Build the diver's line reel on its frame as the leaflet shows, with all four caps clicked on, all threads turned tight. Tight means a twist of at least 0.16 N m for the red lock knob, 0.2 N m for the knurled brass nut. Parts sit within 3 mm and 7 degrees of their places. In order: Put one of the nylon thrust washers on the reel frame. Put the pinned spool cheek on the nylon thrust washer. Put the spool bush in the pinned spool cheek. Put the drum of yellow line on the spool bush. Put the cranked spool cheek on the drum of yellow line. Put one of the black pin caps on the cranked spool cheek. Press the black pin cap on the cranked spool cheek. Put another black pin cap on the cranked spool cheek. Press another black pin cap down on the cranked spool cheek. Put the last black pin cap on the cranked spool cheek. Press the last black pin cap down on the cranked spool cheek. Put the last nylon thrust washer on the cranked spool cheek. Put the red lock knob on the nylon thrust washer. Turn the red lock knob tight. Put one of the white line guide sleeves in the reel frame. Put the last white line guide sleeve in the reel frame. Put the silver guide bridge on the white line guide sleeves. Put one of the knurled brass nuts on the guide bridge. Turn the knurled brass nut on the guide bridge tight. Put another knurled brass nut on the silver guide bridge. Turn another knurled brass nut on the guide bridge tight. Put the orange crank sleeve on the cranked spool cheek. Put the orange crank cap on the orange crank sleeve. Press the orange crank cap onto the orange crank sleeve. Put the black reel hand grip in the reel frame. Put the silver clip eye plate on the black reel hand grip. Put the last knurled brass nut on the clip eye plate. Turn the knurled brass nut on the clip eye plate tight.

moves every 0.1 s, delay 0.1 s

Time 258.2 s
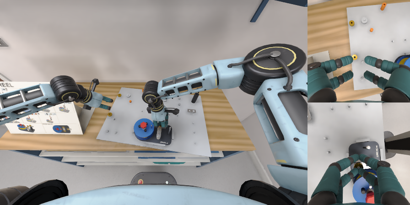C551 R510621312524597490463499407000t519494630i519507630m481505629r481492629e565536302 L432609334511590542597500474020t519518609i519482609m481481609r481519609e373549257 E500552

R497504495500567499500
R499504496499547499500r500501500
R500504498499524499500m500499500
hold
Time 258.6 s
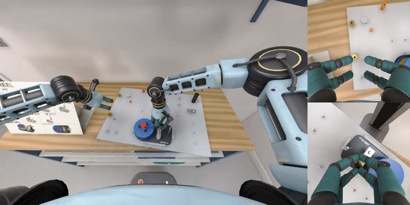C551 R508621310511597476411499454000t519494630i519507630m481505629r481492629e569537302 L432609334511590542597500474020t519518609i519482609m481481609r481519609e373549257 E500552

hold
hold
R504499500500477500500
R506495502500453500500r500501500
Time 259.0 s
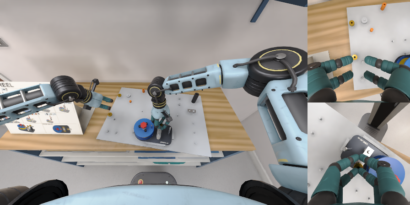C551 R508621310511596476411499454000t519494630i519507630m481505629r481492629e569537302 L432609334511590542597500474020t519518609i519482609m481481609r481519609e373549257 E500552

R506494504500435499500
R505496504501431499500r500501499
R503498505501431499500e491494500
R502499505501431500500m500498499e495493499
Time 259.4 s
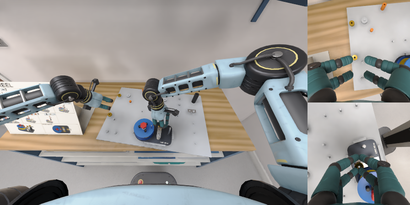C551 R510620311525597491467500405000t519494630i519507630m481505630r481491630e566536301 L432609334511590542597500474020t519518609i519482609m481481609r481519609e373549256 E500552

R501499506500431500500e500492498
R499500506500430500500r500502499e506492497
R498500505500430500500m500498499e510494497
R496499504501430500500e514493496
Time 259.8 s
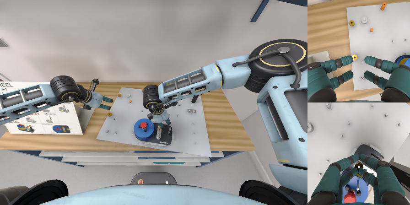C551 R510620314523597513550500414000t519494630i519507630m481505630r481491629e565533301 L432608334511590542597500474020t519518609i519482609m481481609r481519609e373549256 E500552

R495499502501431500500i500496499r500503500e518493495
R495500501501431500500e522495494
R495500500500431500500m500497499e525499494
R495500499500431500500e526500493
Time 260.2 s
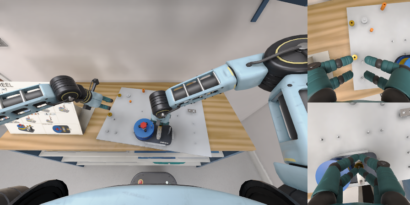C551 R507620316505596526598500482000t519494630i519507631m481505630r481491630e571531299 L432608334512590542597500474020t519518609i519482609m481481609r481519609e373549256 E500552

R495499497500431501500e526501492
R495499496500431501500m500497499e525502492
R496499495500430501500r500503499
R497500494500430500500
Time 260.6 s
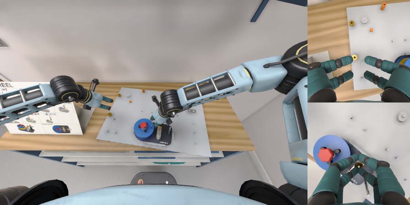C551 R504620315484596521578500563000t519494630i519507631m481505630r481492630e580531297 L432609334512590542597500474020t519518609i519482609m481481609r481519609e373549256 E500552

R498500494500431501500
R499500493500431501500
R500501493500430501500
R501504493500438501500
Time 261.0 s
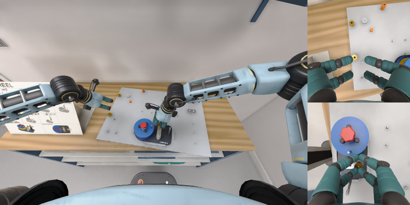C551 R503620313474596501504500600000t519494630i519507631m481505630r481492630e586535295 L432609334511590542597500474020t519518609i519482609m481481609r481519609e373549256 E500552

R501506497500478500500i500497498e497508503
R500507501500523500500e497495500
R500505504500555500500r500503499e497485498
R501504505500567500500m500497499
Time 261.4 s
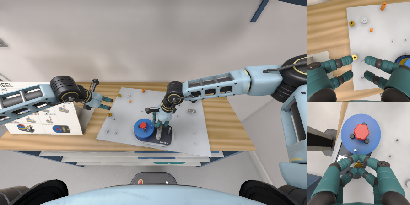C551 R503621312474597497487500599000t519494630i519507630m481505630r481492630e585538296 L432608334511590542597500474020t519518609i519482609m481481609r481519609e373549256 E500552

R503504505500570501500
R504504505500571501500
R505504504500571501500
R506504503500571501500
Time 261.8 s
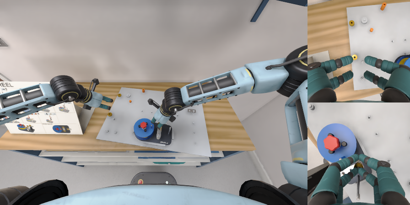C551 R504621315482597519574500568000t519494630i519507630m481505630r481492630e581532297 L432608334511590542597500474020t519518609i519482609m481481609r481519609e373549257 E500552

R507504502501570500500e476501509
R507504500501570500500e473502509
R507504499501570500500e472502508
R507504498501571500500e475505507
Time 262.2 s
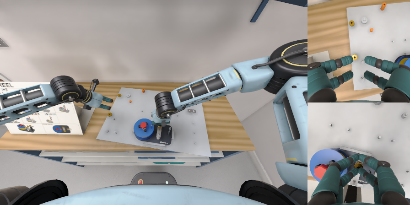C551 R507621316500597525600500500000t519494630i519507630m481505630r481492629e575533299 L432609334511590542597500474020t519518609i519482609m481481609r481519609e373549257 E500552

R507504496501571500500
R506504495501571499500
R505504494501571499500
R504504494501571499500
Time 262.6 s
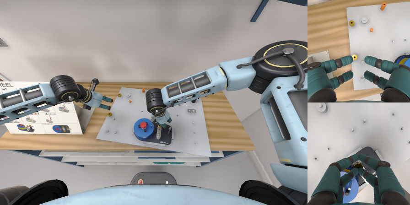C551 R509621315521597513556499417000t519494630i519507630m481505630r481493629e567535301 L432608334511590542597500474020t519518609i519482609m481481609r481519609e373549257 E500552

R502504493501571499500r500501500
R501504493501570499500m500497499
R499504493500570499500e498508502
R498504494500570498500e502506501
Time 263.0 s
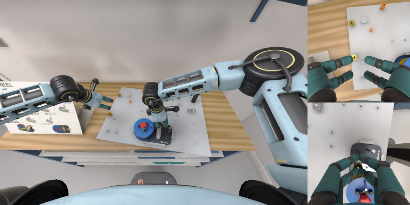C551 R510621312525597495484499401000t519494630i519507630m481506629r481493629e565538302 L432608334511590542597500474020t519518609i519482609m481481609r481519609e373549257 E500552

R497504495500571498500e506504500
R497504496500567499500
R499504498500547499500
R501504499500524499500
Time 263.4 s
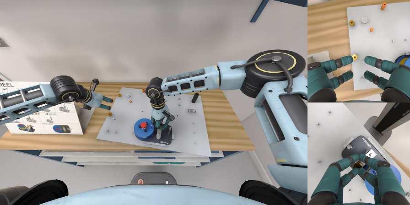C551 R508621310514596478417499445000t519494630i519507630m481506629r481493629e568539302 L432609334512590542597500474020t519518609i519482609m481481609r481519609e374549257 E500552

R502504501
hold
hold
R502492502
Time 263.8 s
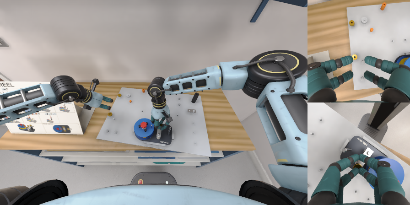C551 R508621309511596476411499455000t519494630i519507630m481507630r481493629e570539302 L432609334512590542597500474020t519518609i519482609m481481609r481519609e374549257 E500552

R502481501501498500500
R498474499503481501500t500497500i500502500m500502500r500496500
R495476495505461503500t500487501i500512501m500513501r500488501
R492485493506445505500t500481501i500518501m500519501r500483501
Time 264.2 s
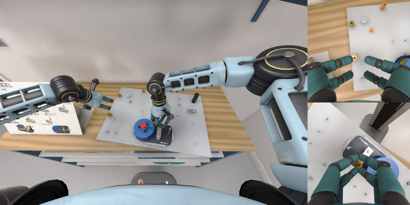C551 R507614309514597481422499438003t519490631i519510630m481509630r481489630e569535300 L432609334511590541597500474020t519518609i519482609m481481609r481519609e373549256 E500552

R492492493505438507500i500516501m500517501
R495497493504435508500
R498499493502435509500t500498500i500504500m500504500r500497500
R501499492500435510500i500501500
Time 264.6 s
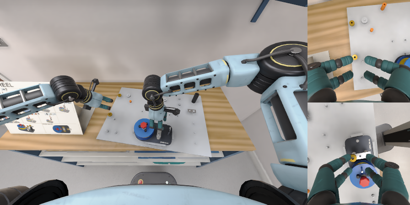C551 R505612308514599497479500402033t519475631i519524631m481524631r481475631e570534300 L432609334512590542597500474020t519518609i519482609m481481609r481519609e374549256 E500552

R502499492498435510500e521504496
R504499493497434509500t500501500i500499500r500501500
R505499494496434508500m500499500
R507499497494435507500t500501500
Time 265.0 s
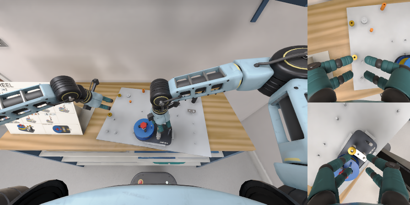C551 R505612305501600500565500424033t519476631i519525631m481525631r481476631e578537299 L432609334512590542597500474020t519518609i519482609m481481609r481519609e373549256 E500552

R508499499492435506500i500499500
R509499501491435504500
R508499502491434502500
R508499504491434500500
